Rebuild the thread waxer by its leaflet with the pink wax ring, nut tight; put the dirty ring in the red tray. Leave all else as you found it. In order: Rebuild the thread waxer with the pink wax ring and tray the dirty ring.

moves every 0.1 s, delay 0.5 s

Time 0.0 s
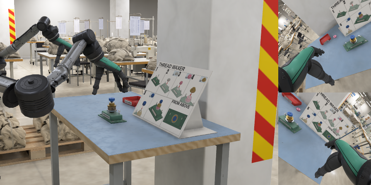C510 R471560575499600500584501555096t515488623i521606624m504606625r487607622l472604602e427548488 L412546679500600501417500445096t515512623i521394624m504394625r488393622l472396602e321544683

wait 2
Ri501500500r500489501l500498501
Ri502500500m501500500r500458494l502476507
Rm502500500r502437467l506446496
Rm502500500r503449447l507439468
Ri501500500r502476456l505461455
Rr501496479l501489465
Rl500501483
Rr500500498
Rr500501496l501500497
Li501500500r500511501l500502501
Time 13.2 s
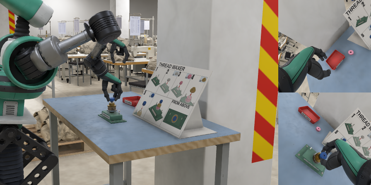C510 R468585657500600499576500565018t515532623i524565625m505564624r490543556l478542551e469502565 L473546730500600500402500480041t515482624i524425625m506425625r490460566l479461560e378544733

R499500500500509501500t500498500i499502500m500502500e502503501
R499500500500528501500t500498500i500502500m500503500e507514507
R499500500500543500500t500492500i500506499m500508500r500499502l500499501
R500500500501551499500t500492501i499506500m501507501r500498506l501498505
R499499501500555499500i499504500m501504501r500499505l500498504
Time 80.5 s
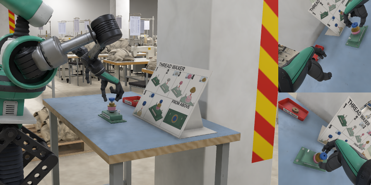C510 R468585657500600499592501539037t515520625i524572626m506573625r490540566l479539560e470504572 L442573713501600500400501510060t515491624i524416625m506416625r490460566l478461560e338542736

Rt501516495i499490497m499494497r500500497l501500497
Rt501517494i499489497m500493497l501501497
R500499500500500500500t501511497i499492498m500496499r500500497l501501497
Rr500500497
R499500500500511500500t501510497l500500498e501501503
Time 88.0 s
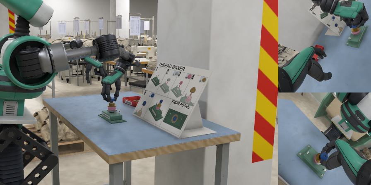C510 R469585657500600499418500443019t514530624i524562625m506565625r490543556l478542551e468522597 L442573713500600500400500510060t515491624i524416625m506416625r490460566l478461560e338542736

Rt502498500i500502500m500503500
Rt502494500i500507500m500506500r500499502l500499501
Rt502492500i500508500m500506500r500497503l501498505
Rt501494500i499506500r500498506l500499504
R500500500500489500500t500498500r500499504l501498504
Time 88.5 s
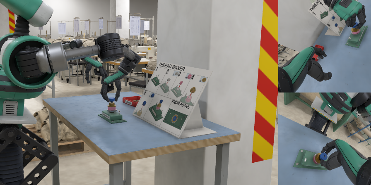C510 R468585658500600499401500483023t512528624i524564625m506566625r490543556l478542551e471520588 L442573713500600500400500509060t515491624i524416625m506416625r490460566l478461560e338542736

R500500500500469500500l500499504
R500500501500456500500r500500502l501499504
R499499501500452500500r500500502
R499499500499451500500t500506500i500494500m500494500r500500504
R500499500499450500500t500511500i500489500m500489500l500500501
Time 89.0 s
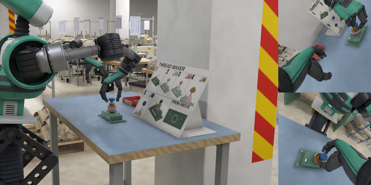C510 R468585657500600500401500483038t515520624i524573625m506573626r490540559l478540554e472520588 L442573713500600500400500510060t515491624i524416625m506416625r490460566l478461560e338542736

R500499500499461500500t501514498i500494499m500493498r500500501l500501500e491491510
R500499500500481499500t499500500i500499500m500498500r500500501
Rt500503499i500498499m500498499
Rt501521493i499488497m500488496r500500499l500500499
Rt505540481i497478492m499479490r500500497l500500497
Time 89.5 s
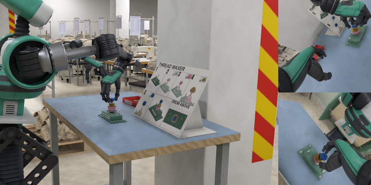C510 R468585657499600500439500421036t515521624i523572625m506573626r490540564l479539559e466521601 L442573713500600500400500510060t515491624i524416625m506416625r490460566l478461560e338542736

Rt507548472i496474489m499475487
R500499499500511500500t506545475i496478491m499477489r500500497l501501498
R500499498500530500500t506542478i496479492m500480490r500500497l501501498
R500499498500544500500t505537482i496482493m500483492l501501498
R500500499500549500500t508531487i498486495m499485493r500500497l500500498
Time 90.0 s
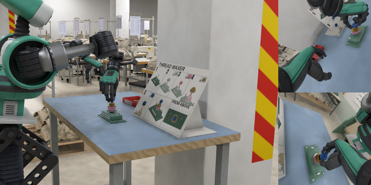C510 R468585658500600500471500404021t515529624i524564625m506565625r490540566l479540559e464519604 L442573713500600500400500510060t515491624i524416625m506416625r490460566l478461560e338542736

R498499499501550500500t511524492i498492497m502489495l500500498e514500474
R498499499501550500500t514516496i498496499m500491497r500501497l500500498
R499499499501539500500t516512498i498498500m500493498l500501498
R501499499501519501500t515508499i499499500m499495499r500501498l500501498
Rt514506499m500496498
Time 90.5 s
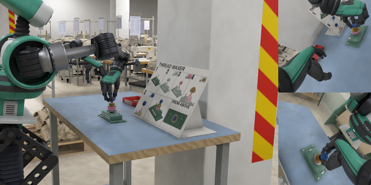C510 R469585657501600500437500422016t509531623i524560625m504563625r490540561l479541555e466521601 L442573713500600500400500510060t515491624i524416625m506416625r490460566l478461560e338542736

R501500498500501500500t513504500i499498499m500498499r499501499
R500500498t507506499m500496499r499501500l500500501
Rt505512497i498495498m500494498
Rt502506499i499498500m500497499
Rt499500500i500500501m500501500r501500500l500500499
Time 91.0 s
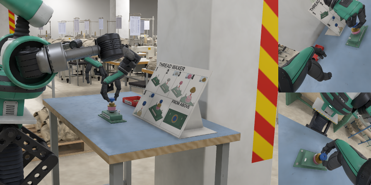C510 R468585658500600500402500482018t506530623i524562625m506563625r490541557l478541552e472521588 L442573713501600500400500509060t515491624i524416625m506416625r490460566l478461560e338542736

Rt500499500i500501500
Rt500498500i500502500m500502500
Rt501498500i500503500m500502500
Rt500497500i500503500m500503500
R500495500t500492500i500509500m500508500r500498503l501499503
R500487500t500488500i500514500m500513500r499499504
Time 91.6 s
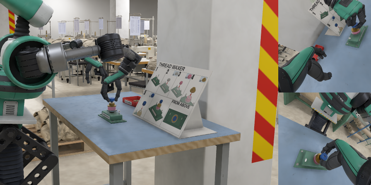C510 R468585657500600500401500483022t514528624i524563626m506565626r490542557l478542552e472521587 L442573713500600500400500510060t515491624i524416625m506416625r490460566l478461560e338542736

R499477499t501488500i500514500m501512500l501498506
R497469497r500500502l500499503
R493465490r500500502l500500503
R486465480r500500502l500500502
R484471476r500500502
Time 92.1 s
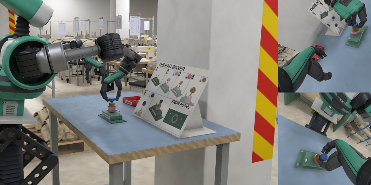C510 R468584657500600500401500483035t514522624i524570626m506572626r491541559l478541552e472520587 L442573713500600500400500510060t515491624i524416625m506416625r490460566l478461560e338542736

R487479480r500500502l500500502
R492488488r500500502e498489488
R496495496r500500502l500500501e498493496
R499499500e500500500
Re501503501
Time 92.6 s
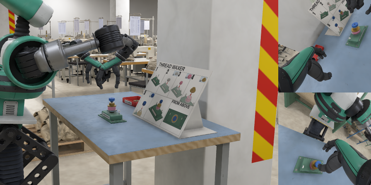C510 R463566650500600500401500483055t515512624i524582626m507582626r490541563l478540558e472511578 L442573713500600500400500510060t515491624i524416625m506416625r490460566l478461560e338542736

hold
hold
hold
hold
hold
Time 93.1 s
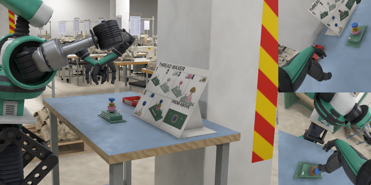C510 R461563647500600500401500483055t515512624i524582626m507582626r490541565l478540559e471509574 L442573713500600500400500510060t515491624i524416625m506416625r490460566l478461560e338543736

hold
hold
hold
hold
hold
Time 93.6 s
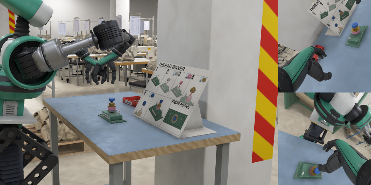C510 R461563647500600500401500483055t515512624i524582626m507582626r490541565l478540559e471509574 L442573713500600500400500510060t515491624i524416625m506416625r490460566l478461560e338542736

hold
hold
hold
hold
hold
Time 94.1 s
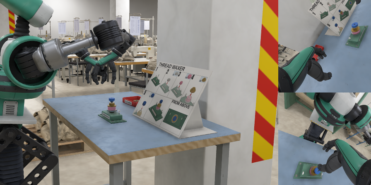C510 R461563647500600500401500483055t515512624i524582626m507582626r490541565l478540559e471509574 L442573713500600500400500510060t515491624i524416625m506416625r490460566l478461560e338542736

done
